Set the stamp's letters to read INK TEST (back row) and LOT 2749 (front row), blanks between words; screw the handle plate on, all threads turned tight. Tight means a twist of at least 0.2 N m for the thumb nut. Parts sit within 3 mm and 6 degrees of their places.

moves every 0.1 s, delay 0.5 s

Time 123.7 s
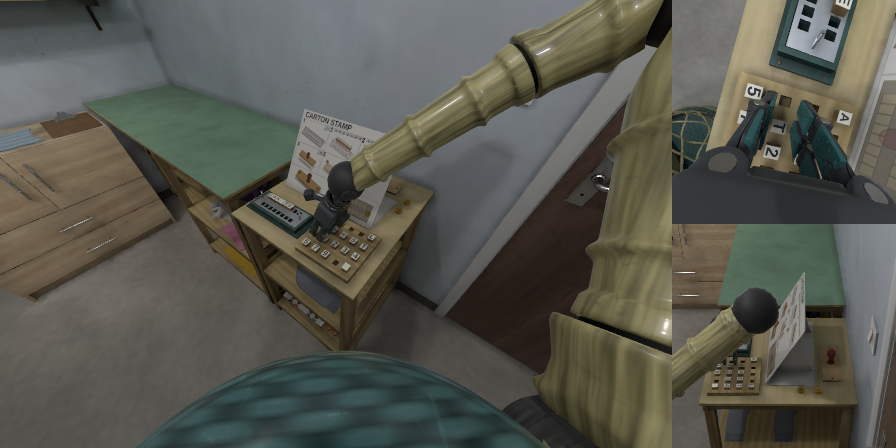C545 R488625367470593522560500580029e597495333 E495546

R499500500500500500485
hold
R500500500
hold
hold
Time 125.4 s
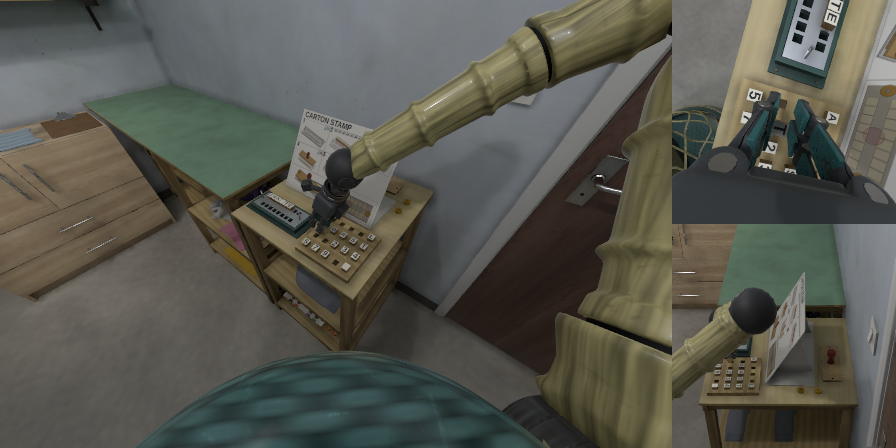C545 R487615368471593523560499580021e599492330 E495546

R477514530e475516518
R485524518501501500500e480515515
R493522508e487510510
R499516502e494505505
R500508500e498501502
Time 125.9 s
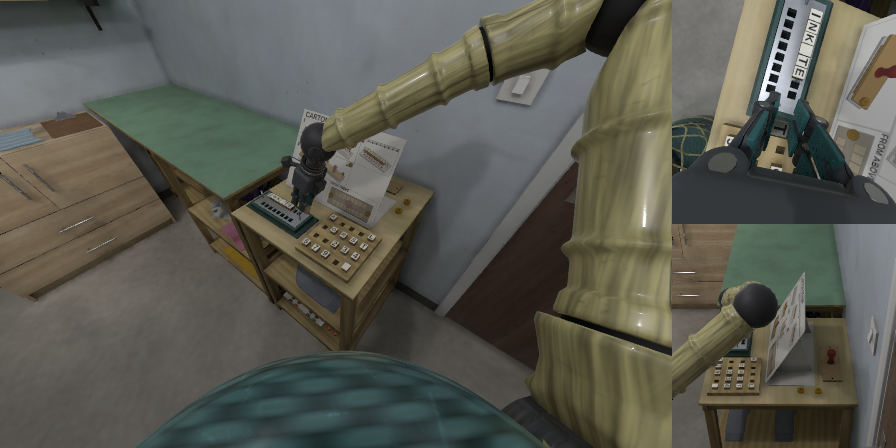C545 R472611389471593522561501579021e587499341 E495546

Re499500500
hold
hold
hold
hold
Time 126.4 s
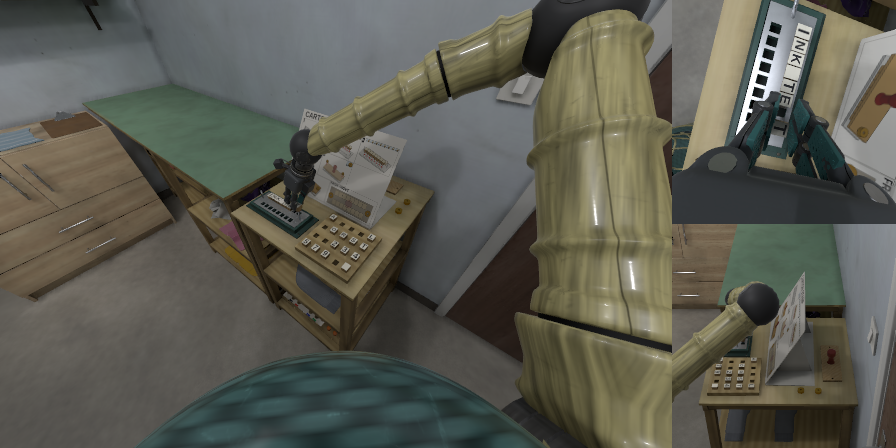C545 R464620398471593523561500579021e578506348 E495546

R500501499
R500503499
R500504499
R500505499
R500504500
R500504500
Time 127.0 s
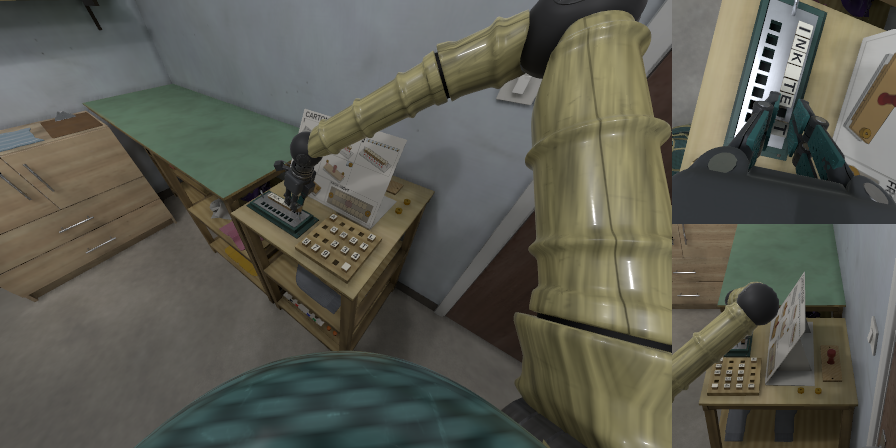C545 R464621398471593523562500579021e577506348 E495546

R500504500
R500505500
R500505500
R500505500
hold
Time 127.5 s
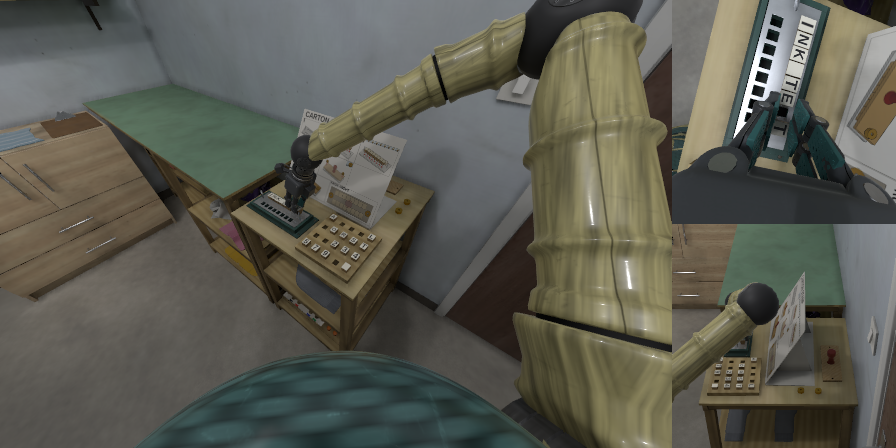C545 R465623397471593523562500579021e577506348 E495546

R500501499
hold
hold
R500502500499500500510
R500502500499500500508
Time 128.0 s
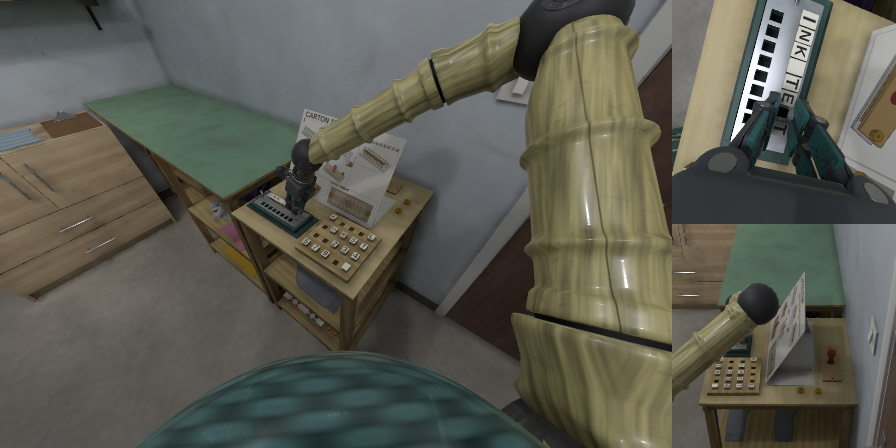C545 R465626398471593523562500579021e576507349 E495546

R499501500
hold
R500496499
R500491500
R501480500
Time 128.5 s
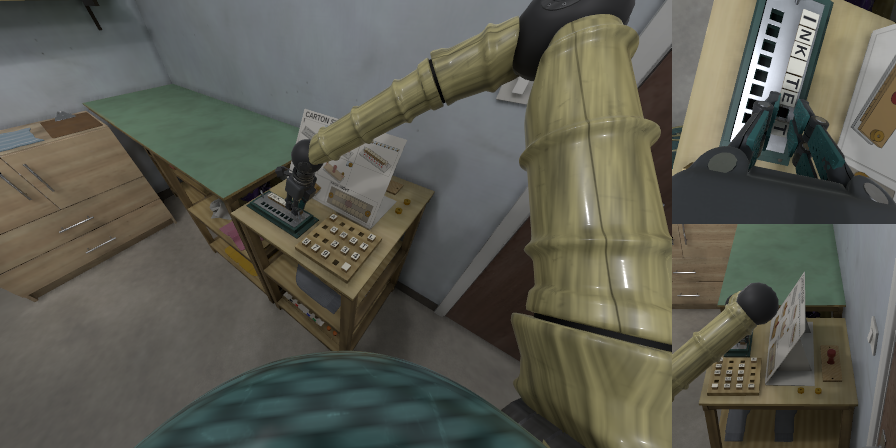C545 R465626398471593523562500579023e576507349 E495546

R502467498e513490491
R509466492497500496500e516490490
R522478483493500491500e514491491
R531490478490500487500e511492492
R534496475489499486500e508494494
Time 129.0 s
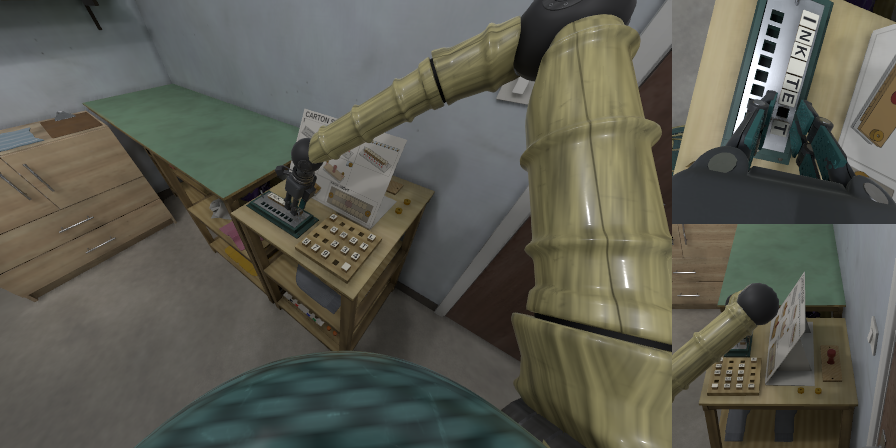C545 R465624397471593522562501579029e576506348 E495546

R535500474488499485500e505495495
R535501475488500485500e503495495
R535501475489500485500e501495496
R535500474489500484500e500495496
R535500474488500484500
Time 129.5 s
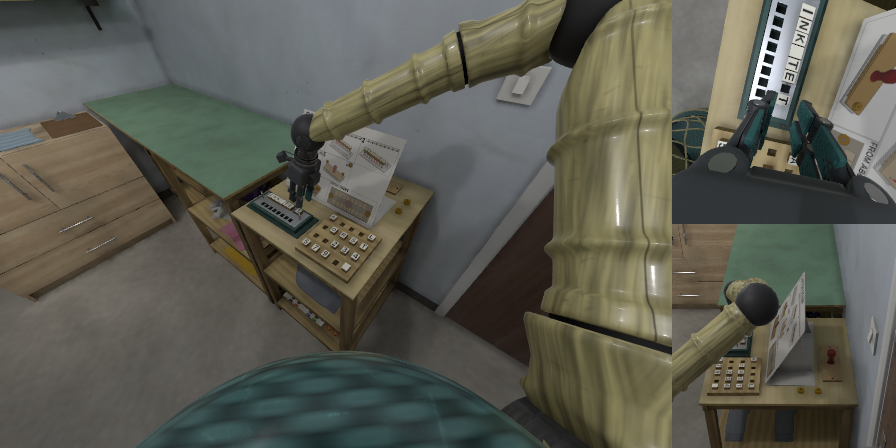C545 R473612391481597515562500579029e583501343 E495546

R535501475488500485500
R536500475488500485500
R535500474489500484500e497497499
R531507477490499486500
R524518482491499489500
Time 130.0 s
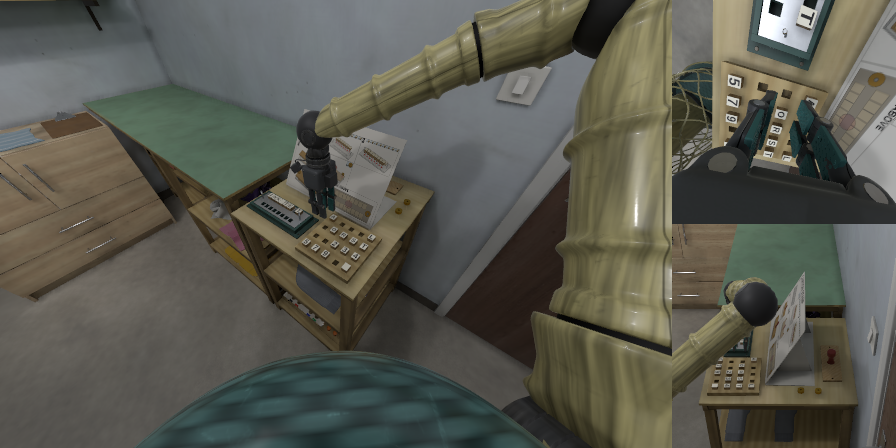C545 R492611378507600495561500579029e586498340 E495546

R516523488494500492500
R507520495
R502512499
R500505499
hold
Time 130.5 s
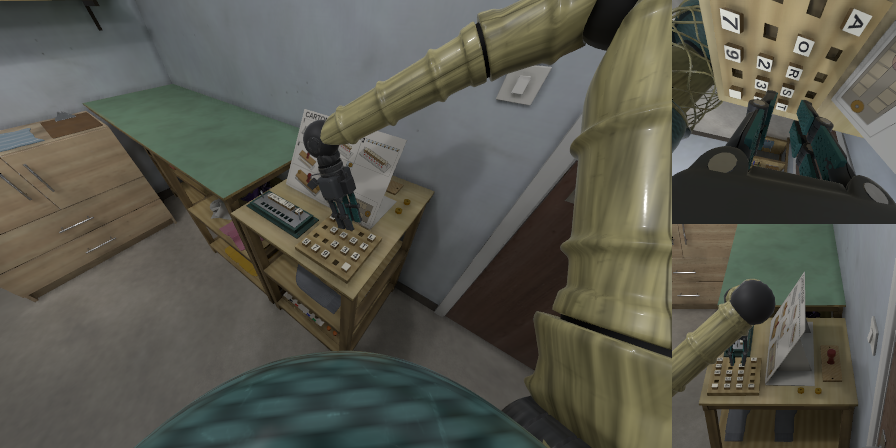C545 R510612364532591476561500580029e586496339 E495546

hold
hold
R500503501
R500506501
R500510500e499508506
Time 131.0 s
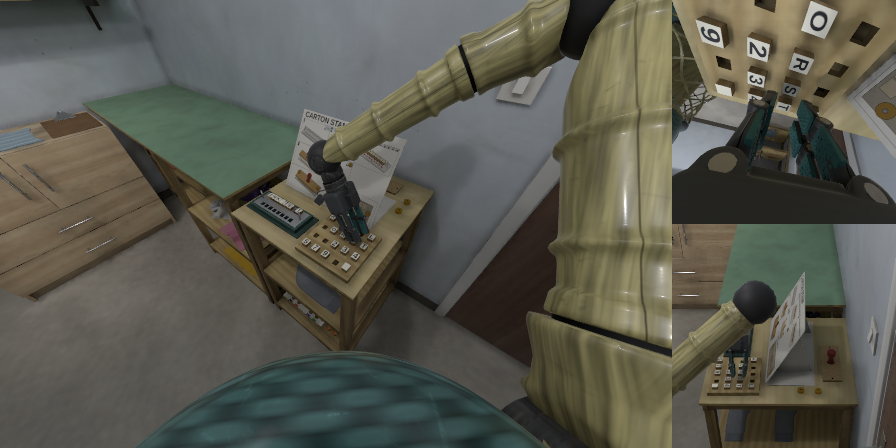C545 R515620361538588471561500579029e583499342 E495546

R500512500
R500511500
R499507500
R499504500
R500501500
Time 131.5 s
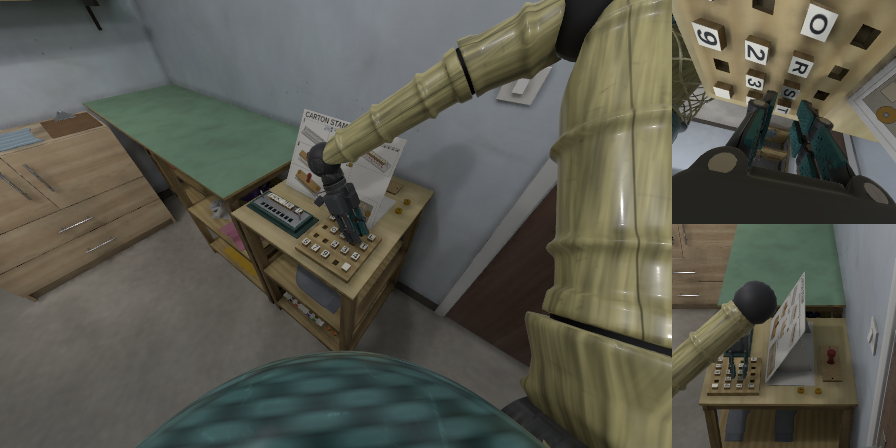C545 R515622361538588471561500580029e582500343 E495546

hold
R500499500499500500485
hold
R500500500500500500500
hold
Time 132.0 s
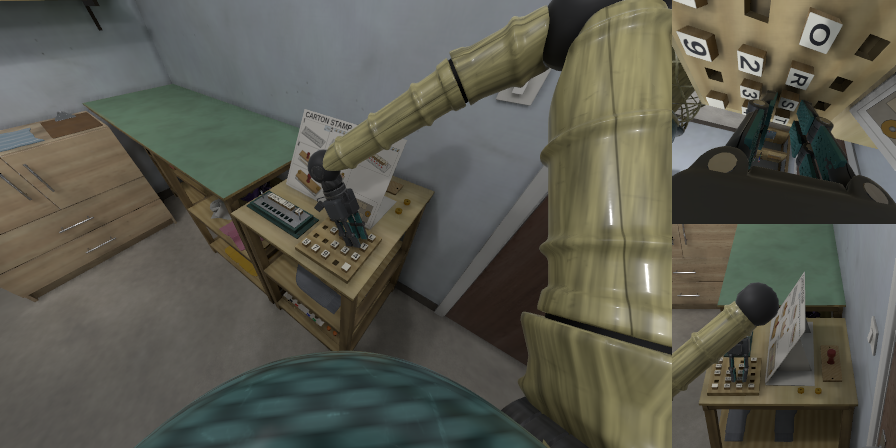C545 R515627362539588471561500580029e581503345 E495546

hold
R500499500
R500497500500500500490
R499490499
R499481500e505492493
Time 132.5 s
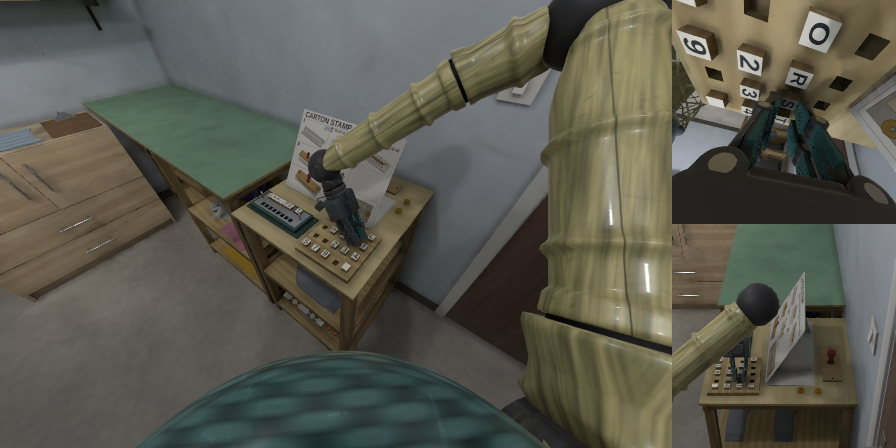C545 R515626362538587470561500580021e581503345 E495546

R497470502e506488490
R492463506e501486489
R478472515e484493499
R464487525e468503510
R457497530e460510516
R457500530e459513516
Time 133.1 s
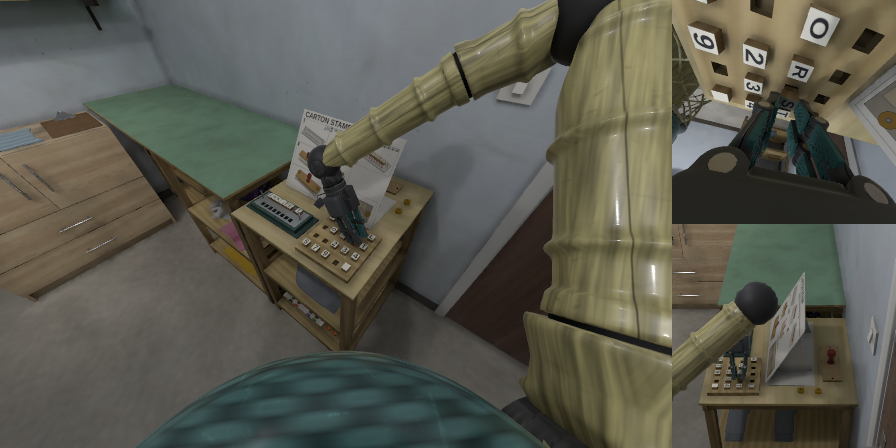C545 R515622361538587471561500580021e583501343 E495546

R457500529e460515515
R457501530e460516514
R457502530e459517512
R457501530e459519511
R458501529501501501500
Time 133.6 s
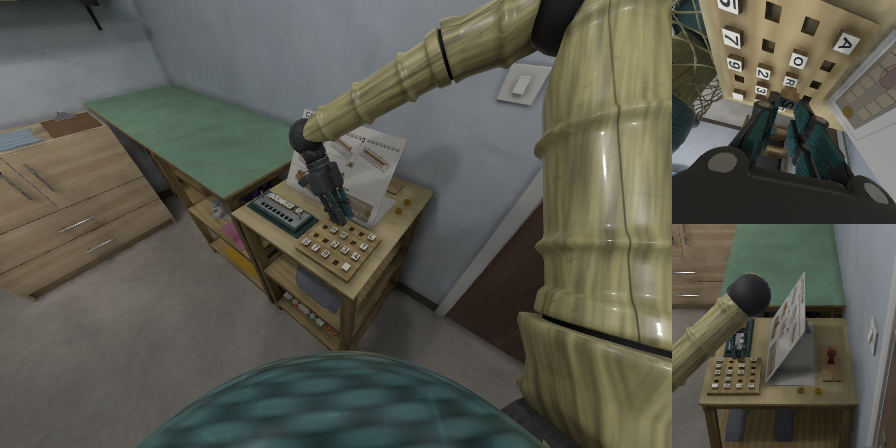C545 R501611371539587470561500580021e573499344 E495546

R460504528
R470516521500500500500
R481526513
R492525506e490518507
R498517501e499511505
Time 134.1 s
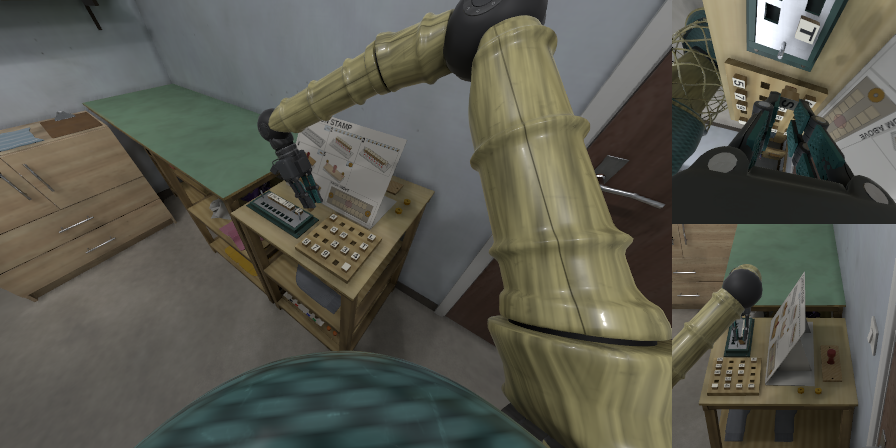C545 R478610388539587470561501579021e550508352 E495546

R500508499
R500503500
hold
hold
hold
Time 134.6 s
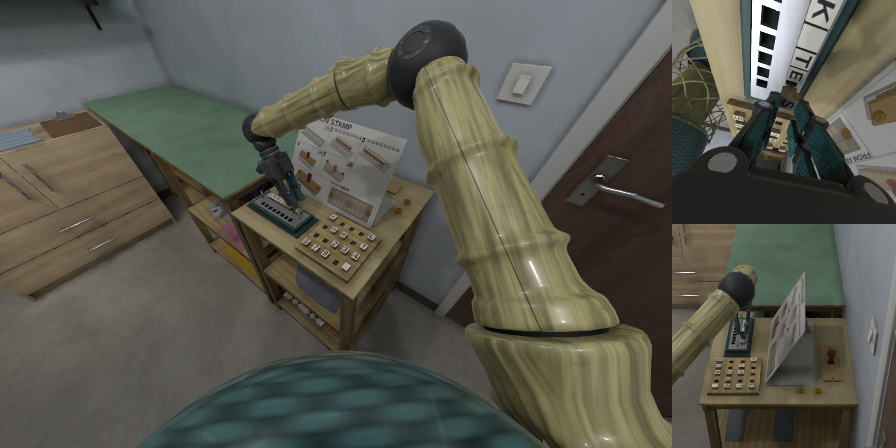C545 R465619397538587469561501579021e535520356 E495546

R500501499
R500503500
R500504500
R500505500
R500505500
R500505500
